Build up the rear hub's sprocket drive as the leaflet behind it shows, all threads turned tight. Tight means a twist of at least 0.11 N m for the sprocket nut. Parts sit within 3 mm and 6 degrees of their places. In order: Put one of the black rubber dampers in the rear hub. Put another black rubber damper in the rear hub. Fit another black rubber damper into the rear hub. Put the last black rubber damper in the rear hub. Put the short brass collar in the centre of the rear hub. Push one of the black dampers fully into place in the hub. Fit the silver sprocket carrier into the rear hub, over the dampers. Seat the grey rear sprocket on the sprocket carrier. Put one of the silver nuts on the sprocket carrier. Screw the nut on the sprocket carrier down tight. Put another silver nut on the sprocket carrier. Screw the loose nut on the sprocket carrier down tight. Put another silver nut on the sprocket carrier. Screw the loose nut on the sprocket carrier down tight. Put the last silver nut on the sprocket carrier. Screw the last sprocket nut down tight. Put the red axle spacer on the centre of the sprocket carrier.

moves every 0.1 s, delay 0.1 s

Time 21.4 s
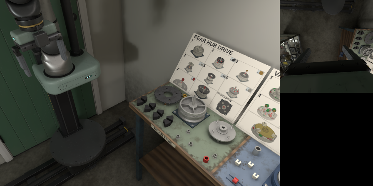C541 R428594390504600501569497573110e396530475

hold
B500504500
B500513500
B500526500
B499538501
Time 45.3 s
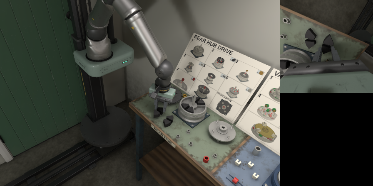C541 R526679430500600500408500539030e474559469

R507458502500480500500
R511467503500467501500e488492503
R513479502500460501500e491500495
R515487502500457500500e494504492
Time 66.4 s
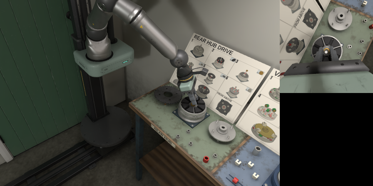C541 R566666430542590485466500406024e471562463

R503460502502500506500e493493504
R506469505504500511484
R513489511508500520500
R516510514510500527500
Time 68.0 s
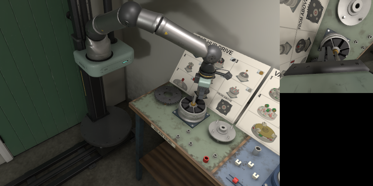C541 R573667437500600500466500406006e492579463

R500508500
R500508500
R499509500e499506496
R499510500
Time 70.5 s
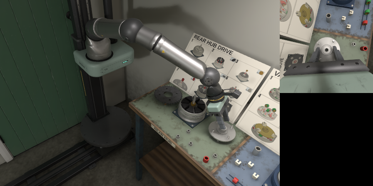C541 R593673400541587473444500417044e493593456

R501516500
R501514500
R501509500
R500503500
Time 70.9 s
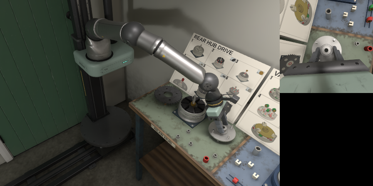C541 R593679400541587473444500417044e494596456

hold
hold
R500500500500500500478
hold
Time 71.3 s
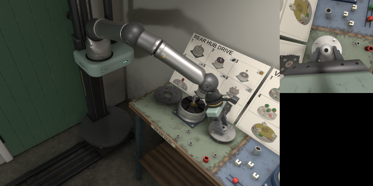C541 R593680400541587473444500417039e494596456

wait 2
R500499500
R500492500
R500482500
R500465500
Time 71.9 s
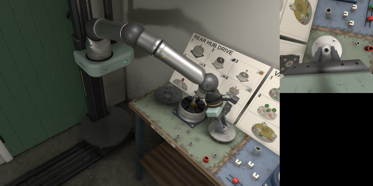C541 R593679400541587473444500417031e494596456

R499451501
R494444506500502500500
R488445513500505500500
R478457524500508500500e479451518
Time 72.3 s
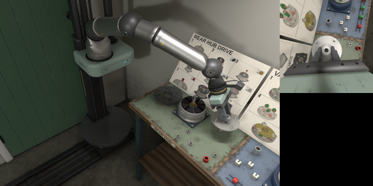C541 R592660401541587472443500418031e491585459

R467470534500511500500e475445525
R461482541500513500500e477445534
R460488543500514500500
R463491540500513500500
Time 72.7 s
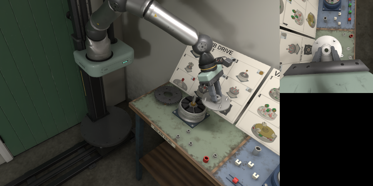C541 R579645415536587466431500428031e481562470

R468493534501511500500
R479501522501507500500
R490508510500503500500
R497507503
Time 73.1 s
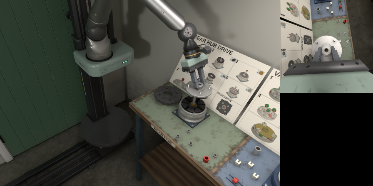C541 R566643429530587461420501440031e476548484

hold
R500499501
hold
R500500501
R500504500
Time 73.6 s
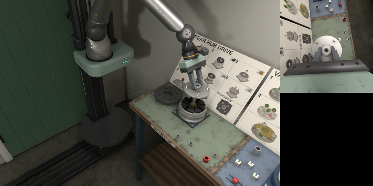C541 R565645430530587461420501440031e476548485

R500509500500499500500
R500514500
R500515500500498500500
R500513501
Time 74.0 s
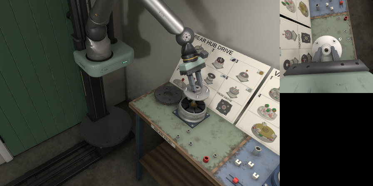C541 R565649430530587461420501440031e478549484

R499510501
R500511501
R500514500
R500515500
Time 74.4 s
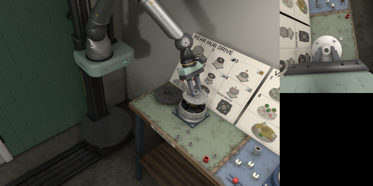C541 R565655430531587461421500438031e480551484

R499514500e506506495
R499512501
R499510500
R500508501
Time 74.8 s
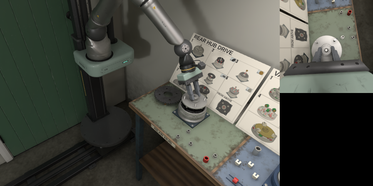C541 R565662430531587461421501438031e483553482

R500507501
hold
hold
hold
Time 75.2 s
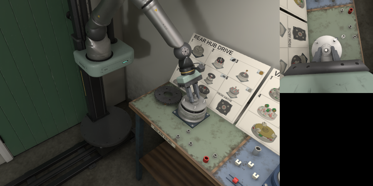C541 R565665430531587461421500438031e485554482

R499501500501500500510
R499501500501500500508
R500501500
hold
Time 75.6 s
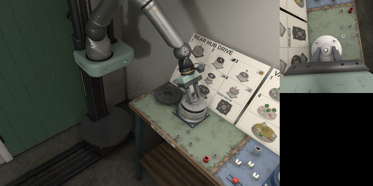C541 R565665430531587462421501438039e485554482

R500497500
R500491500
R498481502500500501500
R495472504501499502500
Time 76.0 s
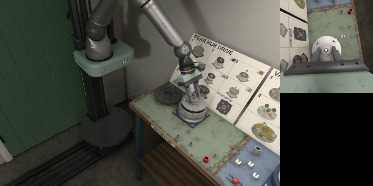C541 R565662430530587462421501438039e484554482

R486478510505498504500
R475496518509496507500
R468514524511495509523
R464527527512495510500
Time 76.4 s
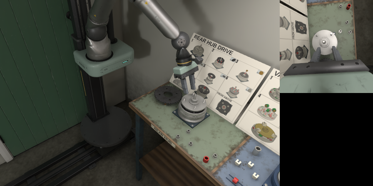C541 R557656436525592471424500435039e475549481

R462534528512494512500e488507482
R461535528513494512500e490510481
R463532526512494511500e494510483
R466530524510495511500e498511485
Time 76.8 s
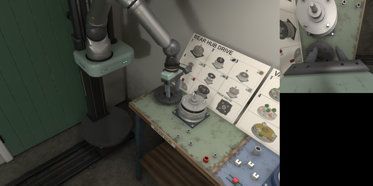C541 R540671449510599491430500429062e470551475

R475525518507496508500
R488519509504498504500
R496511503
R499505500501500501500
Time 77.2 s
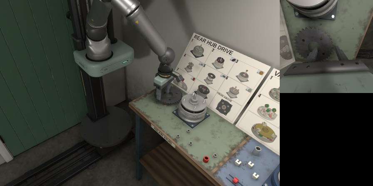C541 R531681455501600500434500425062e470556470

hold
hold
hold
R501504500
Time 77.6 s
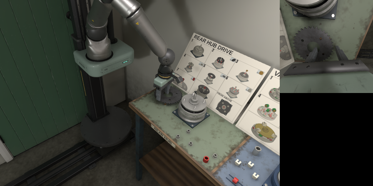C541 R531681455500600500434500425062e470556469

R502509499
R501511499
R500510499499500500500
R500506500
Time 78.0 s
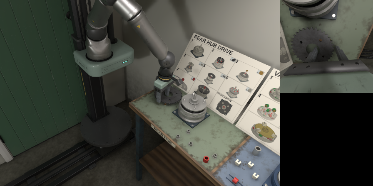C541 R531685455500600500434500425062e472558468

hold
R500500500
hold
R500500500500500500481
hold
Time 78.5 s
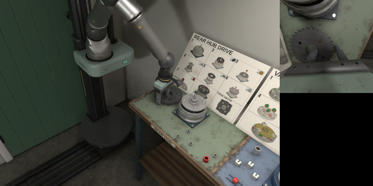C541 R531686455500600500434500425062e473559468

hold
hold
R500499500
R500493500
R500485500
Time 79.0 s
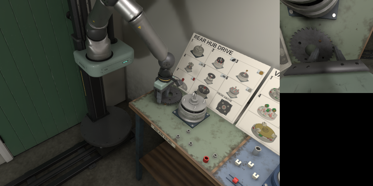C541 R531686455500600500434499425052e473559468

R501471500
R501458499
R502452498
R504453496501501499500e481485511
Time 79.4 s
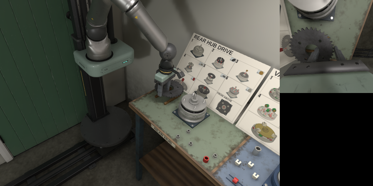C541 R531672454499600499434499425052e469553472

R510459487501502499500
R516465476500504499500
R522476469500505500500
R525486464500505500500
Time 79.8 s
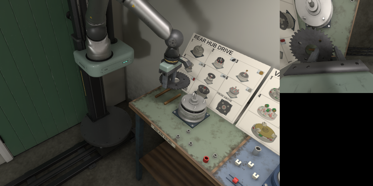C541 R537655447499600499431499428052e464549475

R527492461500506499500
R526494462500506499500
R525495465500505499500
R522497469500505499500e516526483
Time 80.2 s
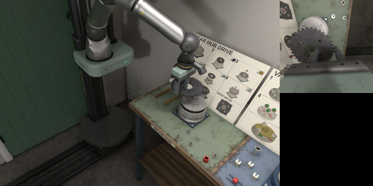C541 R548652430499600499425498434052e472558468

R514502480e510520487
R507507490e505511493
R503505498e502504497
Re499500499
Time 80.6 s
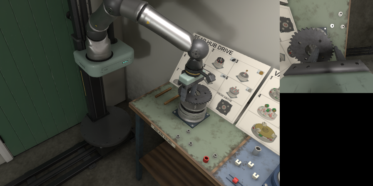C541 R553654423499600499422498437052e478567463

hold
R499497500501500498500
hold
hold
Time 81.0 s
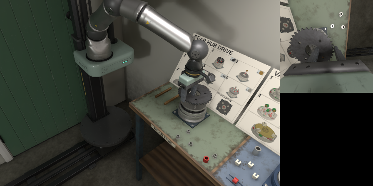C541 R553655422500600499422499437052e477567463

R501503501
R501509501
R501513500501500499500
R500514500
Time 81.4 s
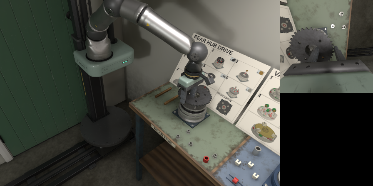C541 R554658423500600499422499437052e478568462

R499512500
R500507500
hold
R500499501
